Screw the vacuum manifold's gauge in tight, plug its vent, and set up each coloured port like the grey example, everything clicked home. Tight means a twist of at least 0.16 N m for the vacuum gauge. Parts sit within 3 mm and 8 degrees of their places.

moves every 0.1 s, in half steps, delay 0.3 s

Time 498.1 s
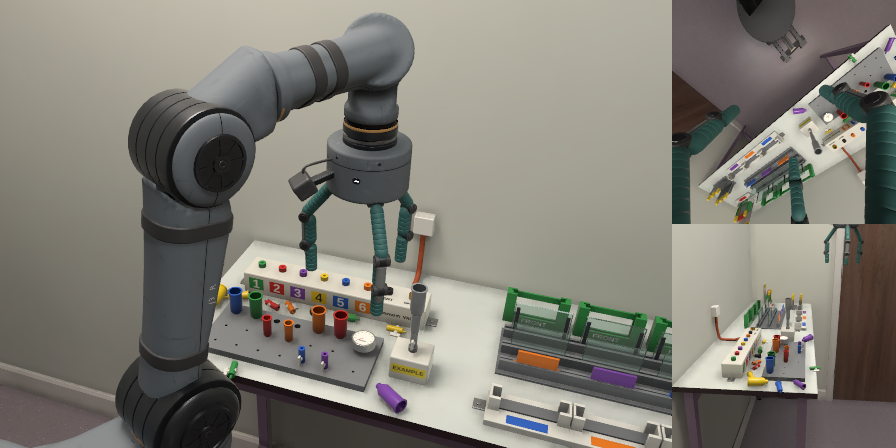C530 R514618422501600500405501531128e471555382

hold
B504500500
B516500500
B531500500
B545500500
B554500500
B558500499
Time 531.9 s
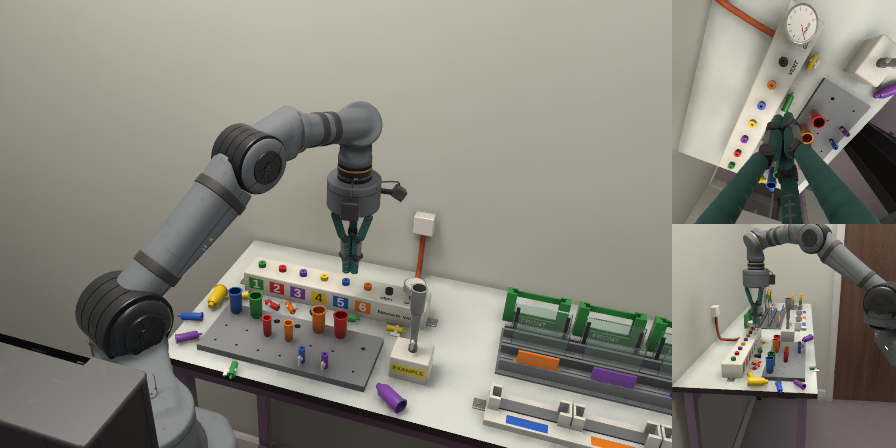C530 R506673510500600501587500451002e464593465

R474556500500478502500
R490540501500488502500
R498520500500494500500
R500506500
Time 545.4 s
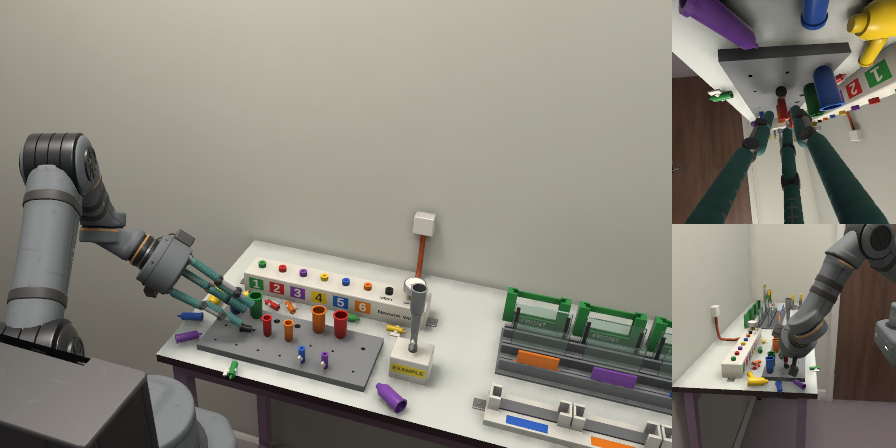C530 R459686493582557494478541588033e403597462

R498528502500502500500
R500522500
R500514500
hold
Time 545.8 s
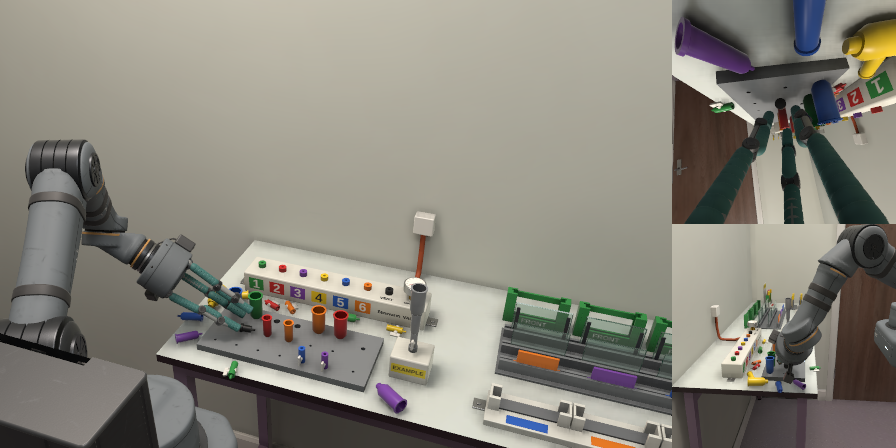C530 R458692494582556491481541589032e402603466

hold
R500502500500500502477
hold
hold
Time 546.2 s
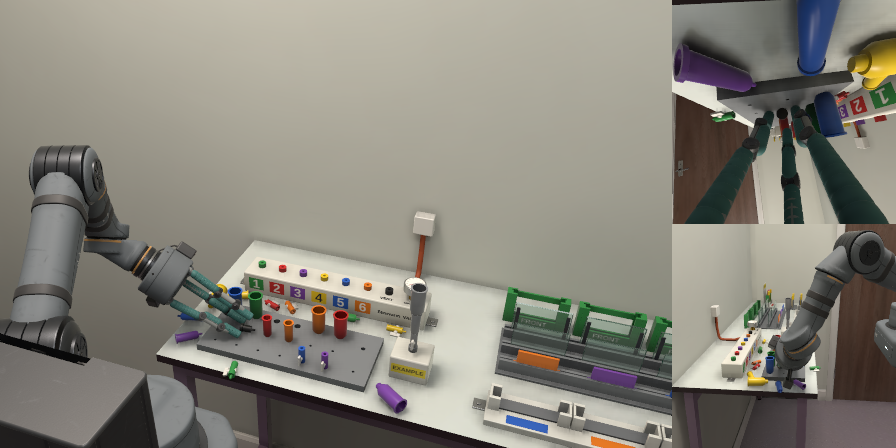C530 R458694494582556491481541589032e402604467

hold
hold
hold
hold
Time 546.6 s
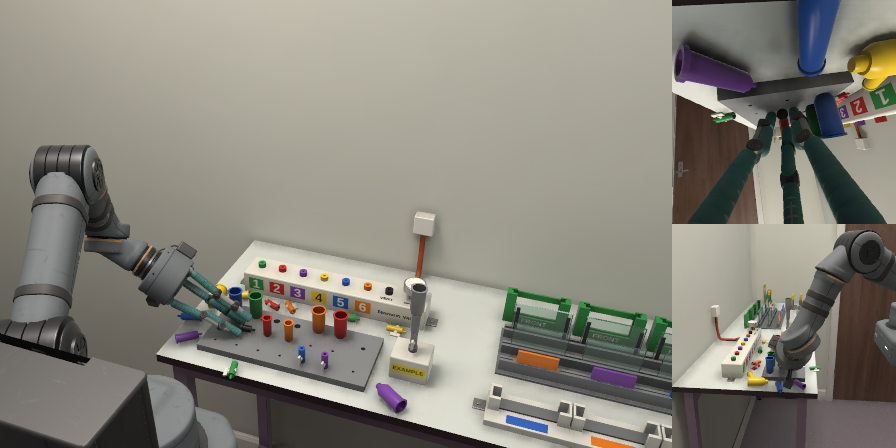C530 R458695494582557491481541589022e402604467

hold
hold
hold
R500494500
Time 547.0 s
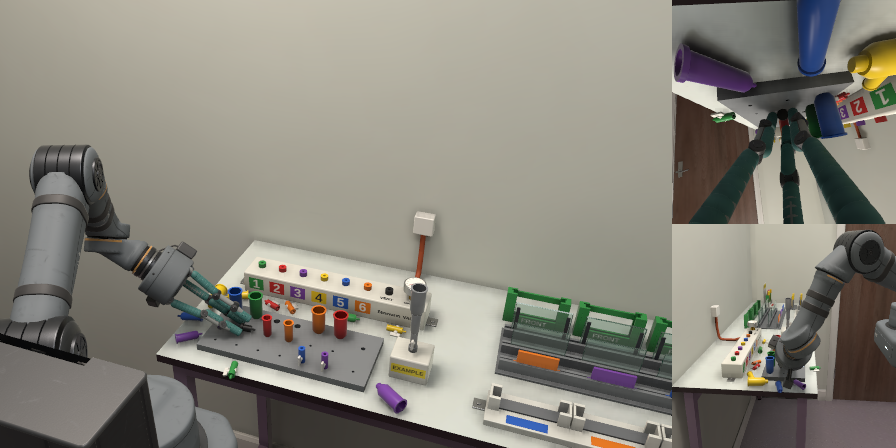C530 R458695494582557491481541589021e402604467

R500486500
R500468500504502500500
R504452502510506501500
R520440504526518504500
R541438509545528506500
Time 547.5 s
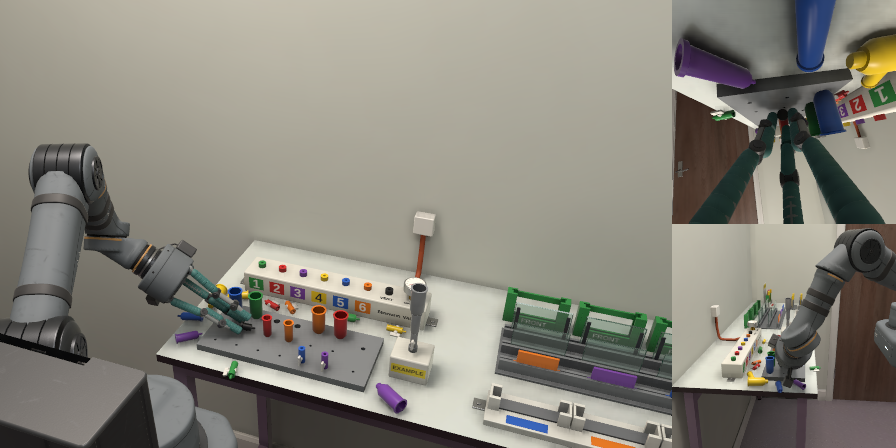C530 R458692494582557491481540589020e402601465

R564450517561540509500
R580462521573550510500
R588476525579558513500
R590484524582562515500e560488473
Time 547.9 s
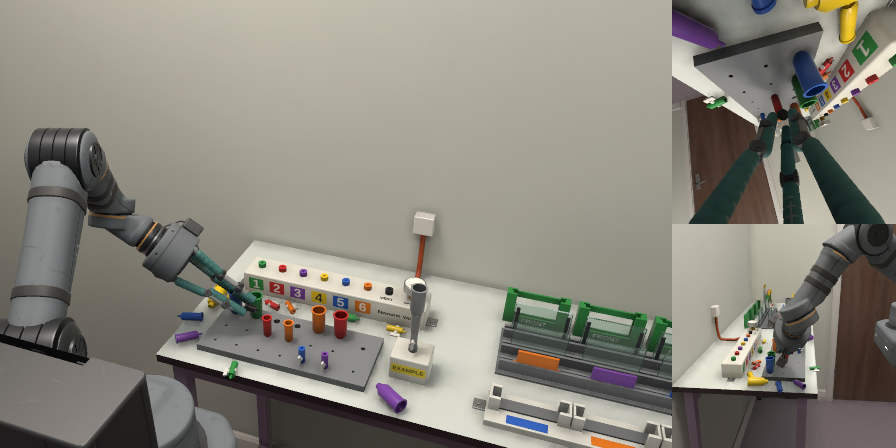C530 R464680495578562494494516599020e409591457

R586492523578564518500e556498475
R584496523576564520500
R584498523574568522500
R582498523570570524500
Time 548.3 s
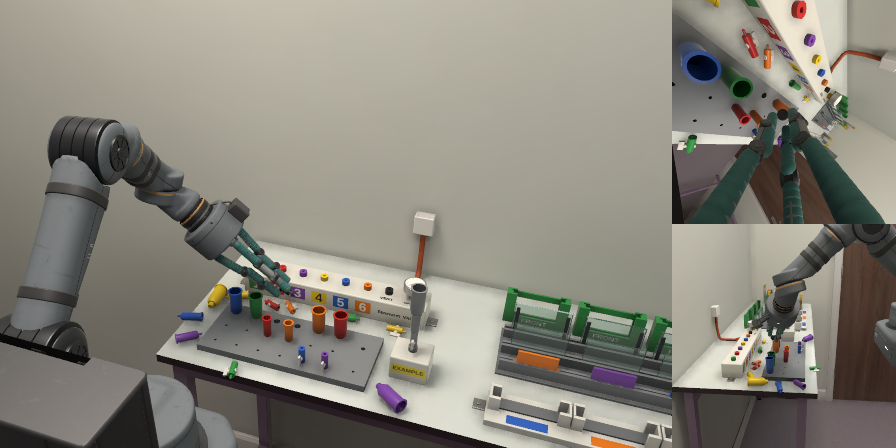C530 R483675501569573501539462584020e423588452

R584500525568572526500
R588500525565572529500
R597500526563574531500
R601500530557572531500
